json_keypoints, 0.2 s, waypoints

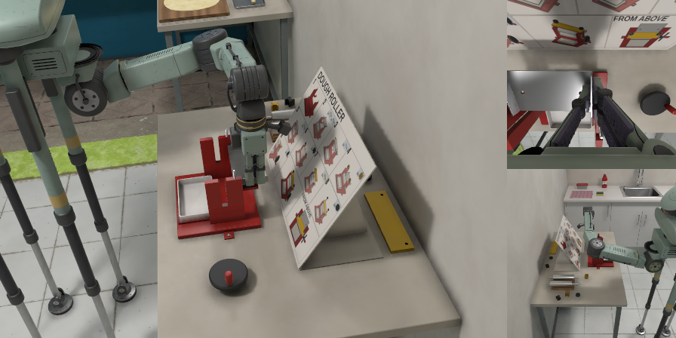R 627 -364 125, -1 1 -100, 0 -100 -1, 2. Base. Camera 532 -1299 889, 8 78 -62, 99 -14 -5
{"arm": {"points": [628.2, -365.0, 245.2, 627.5, -352.6, 125.3, 627.5, -375.0, 125.1]}, "base": [0.0, 0.0, 0.000]}

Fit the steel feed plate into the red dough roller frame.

{"arm": {"points": [626.2, -365.0, 237.2, 625.5, -353.5, 117.3, 625.5, -373.6, 117.1]}, "base": [-0.1, -0.1, 0.000]}
